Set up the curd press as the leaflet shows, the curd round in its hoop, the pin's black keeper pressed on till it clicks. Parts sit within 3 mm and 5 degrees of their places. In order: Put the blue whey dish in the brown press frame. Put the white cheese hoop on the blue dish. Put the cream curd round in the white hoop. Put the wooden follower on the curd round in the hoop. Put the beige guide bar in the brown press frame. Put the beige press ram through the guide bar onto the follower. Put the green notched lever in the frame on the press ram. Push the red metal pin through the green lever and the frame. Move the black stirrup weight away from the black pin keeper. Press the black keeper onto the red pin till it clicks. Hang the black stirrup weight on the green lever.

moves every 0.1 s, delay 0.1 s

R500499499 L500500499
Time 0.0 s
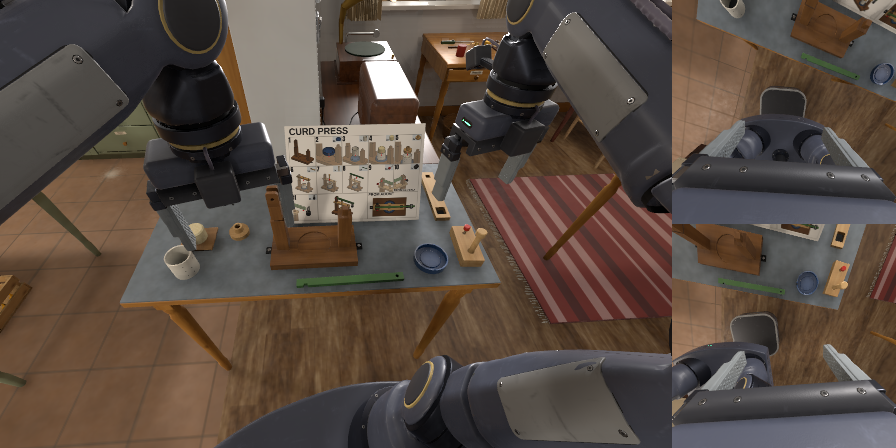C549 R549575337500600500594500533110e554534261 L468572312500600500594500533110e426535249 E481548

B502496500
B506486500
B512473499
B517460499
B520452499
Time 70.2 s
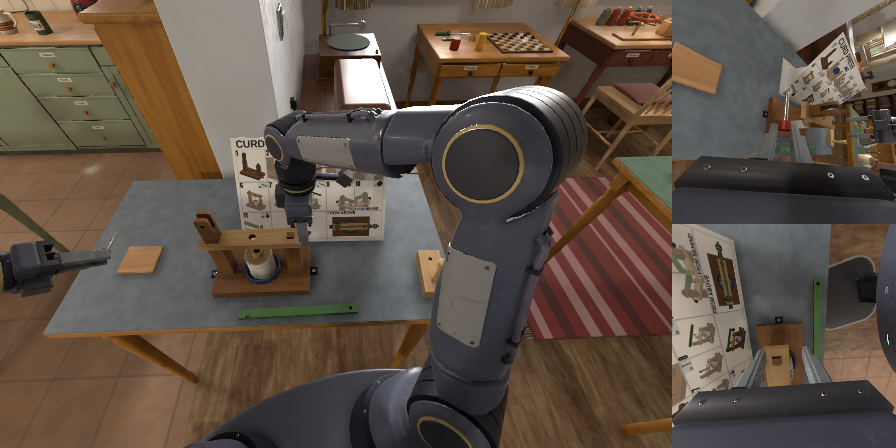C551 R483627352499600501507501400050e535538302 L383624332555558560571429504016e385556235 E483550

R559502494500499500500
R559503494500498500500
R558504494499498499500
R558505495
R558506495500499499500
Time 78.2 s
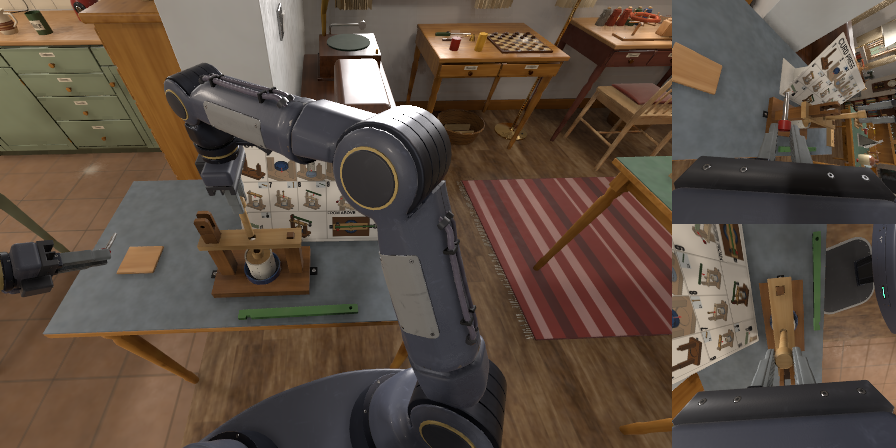C551 R448611355500600500506500400024e512547309 L383624332555558560571429504016e385556235 E483550

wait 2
R502500499
R502502499
R502506500
R502510500
R502518500
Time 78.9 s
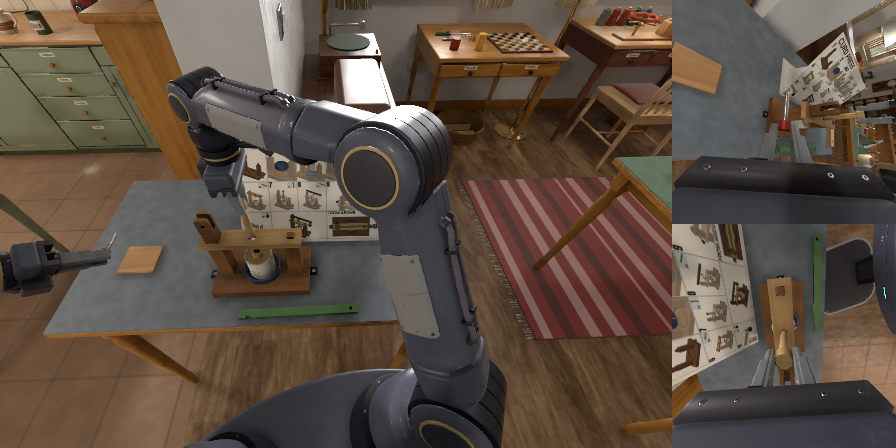C551 R448613355500600500506500400024e512547309 L383624332555558560571429504016e385556235 E483550

R502524499
R502528499
R501526499
R501521499
R501515499
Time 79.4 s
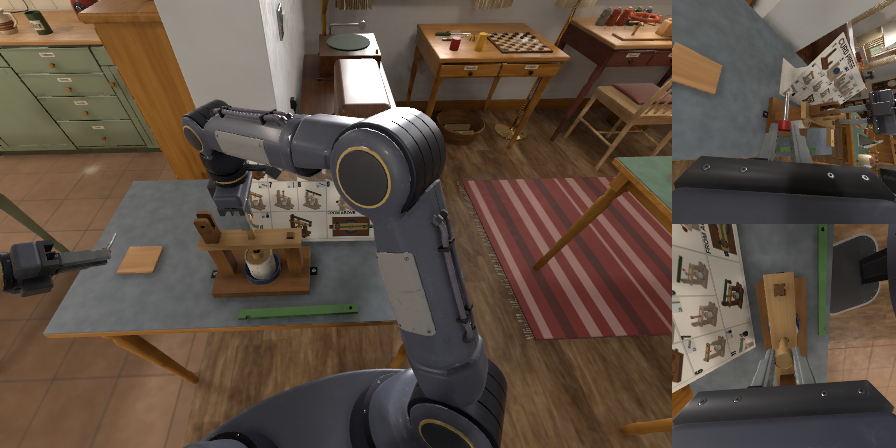C551 R449626355500600500506500400024e511548311 L383624332555558560571429504016e385556235 E483550

R501509500
R501505499
R501503499
hold
hold
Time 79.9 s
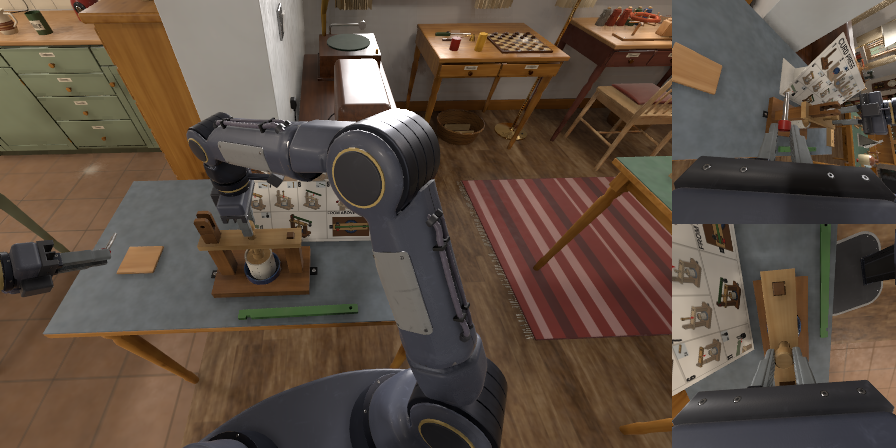C551 R448630355500600500506500400024e510549312 L383624332555558560571429504016e385556235 E483550

R502499499500500500514
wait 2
R501499500
hold
R501495499
R501489499
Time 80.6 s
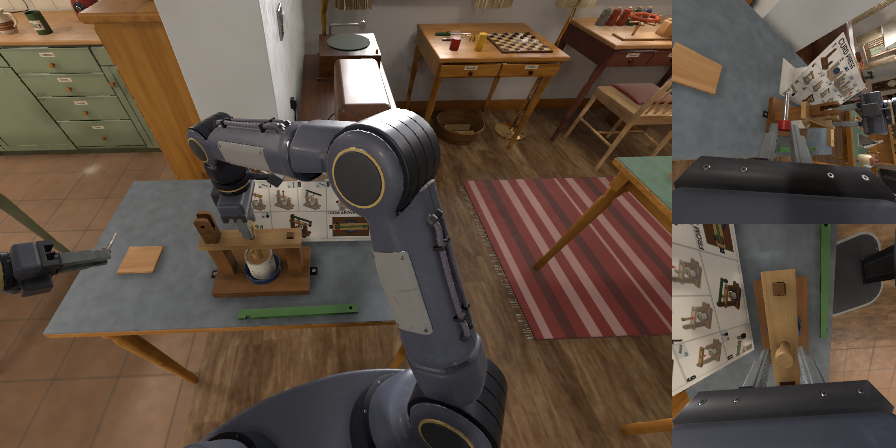C551 R449630355500600500506500400038e510549312 L383624332555558560571429504016e385556235 E483550

R501479499
R502473496501500501508
R505475480
R510484463500500500500
R517503458
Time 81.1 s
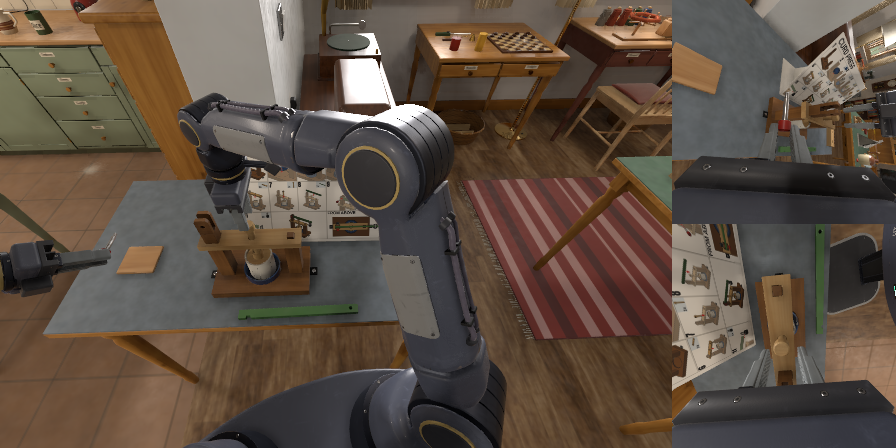C551 R449620352500600501505501400038e513546308 L383624332555558560571429504016e385556235 E483550

R523521462
R526535471
R526541478
R527546482
R526547485500499500500
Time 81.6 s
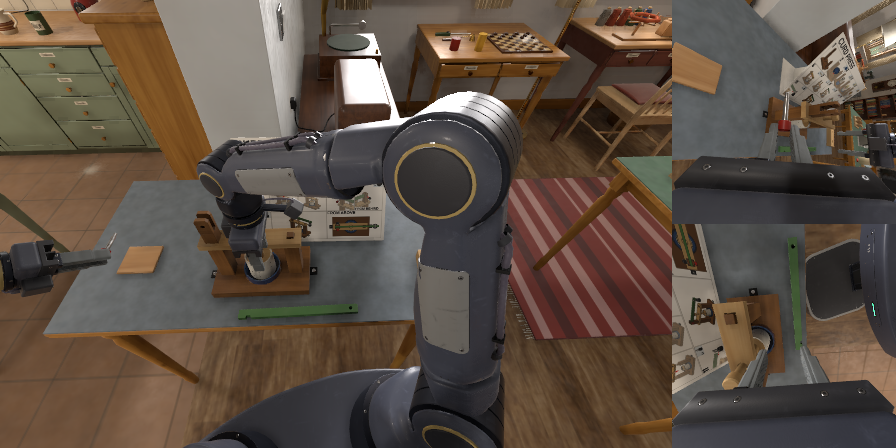C551 R460632335500600501506501400046e522539301 L383624332555558560571429504016e385556235 E483550

R524548487
R522547488e493507512
R520547489
R517547491
R511538494
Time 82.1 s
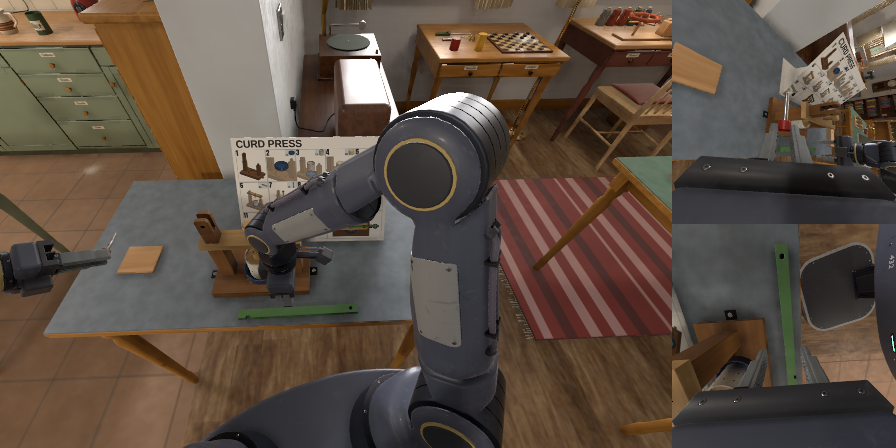C551 R472658328500600500506500400046e520542305 L383624332555558560571429504016e385556235 E483550

R506524497
R503512498
hold
hold
hold
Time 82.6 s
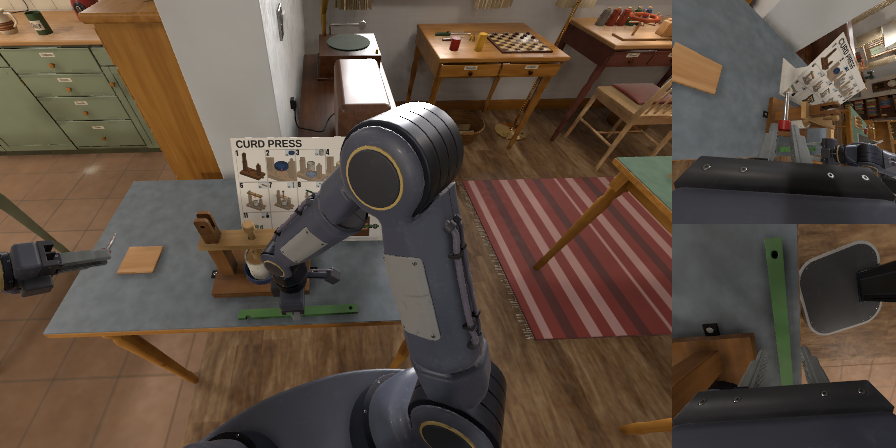C551 R475670326500600500506500400046e514545308 L383624332555558560571429504016e385556235 E483550

hold
hold
R500499500
hold
hold
R501500500
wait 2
R501503499
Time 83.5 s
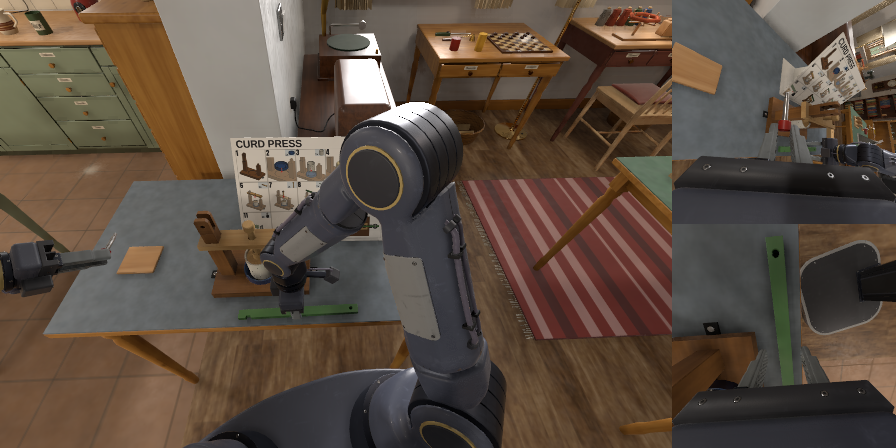C551 R474670327500600500506500400046e514545308 L383624332555558560571429504016e385556235 E483550

R502508499499500500500
R502516499
R501519500
R501516500
R502511499
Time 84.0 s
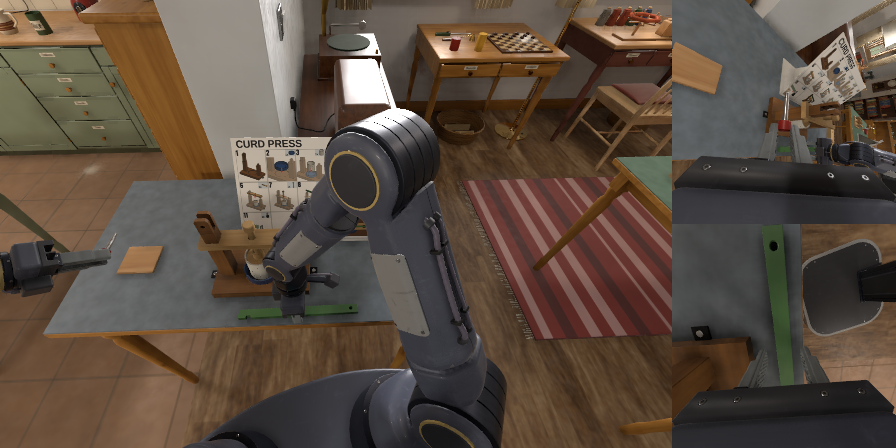C551 R474676327500600499507499400046e510549311 L383624332555558560571429504016e385556235 E483550

R502505499
hold
hold
R501499499500499500460
R501499499500499500460
R501500500500500500460
